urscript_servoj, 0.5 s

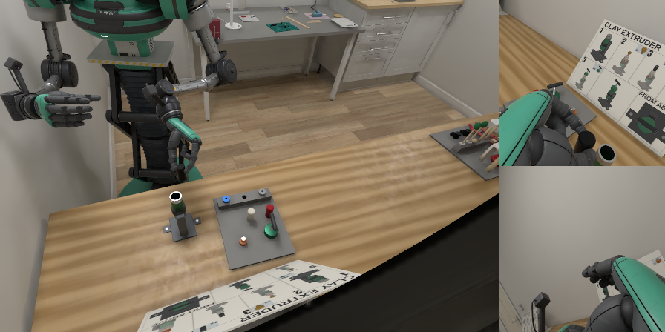R joints 10 5 -12 101 99 -56 -8, 433 48 353, -27 96 -6, 86 27 43, 96, tips 15 -12 123, 21 106 124, 4 106 125, -13 107 122, -28 104 102. L joints 2 26 -20 118 -25 -78 124, 508 260 206, 75 -15 -65, -20 -98 0, 8, tips 15 -32 124, 15 -65 125, 7 -45 63, -10 -43 56, -22 -41 51. Torso joints 387. Camera 995 408 737, -69 5 -73, 1 100 7
servoj([0.1778, 0.0807, -0.2147, 1.7572, 1.7358, -0.9841, -0.1438]) # right
rq_move(0) # right
set_thumb([0.015, -0.012, 0.123]) # right
set_index([0.021, 0.106, 0.124]) # right
set_middle([0.004, 0.106, 0.125]) # right
set_ring([-0.013, 0.107, 0.122]) # right
set_little([-0.028, 0.104, 0.102]) # right
servoj([0.0415, 0.4572, -0.3548, 2.0586, -0.4369, -1.3656, 2.1593]) # left
rq_move(235) # left
set_thumb([0.015, -0.032, 0.124]) # left
set_index([0.015, -0.065, 0.125]) # left
set_middle([0.007, -0.045, 0.063]) # left
set_ring([-0.010, -0.043, 0.056]) # left
set_little([-0.022, -0.041, 0.051]) # left
set_torso([0.387])

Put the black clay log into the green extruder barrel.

servoj([0.1506, 0.3996, -0.3767, 1.9323, -0.4393, -1.3417, 2.1382]) # left
rq_move(255) # left
set_thumb([0.016, -0.046, 0.120]) # left
set_index([0.017, -0.051, 0.121]) # left
set_ring([-0.010, -0.044, 0.056]) # left
set_little([-0.021, -0.040, 0.052]) # left
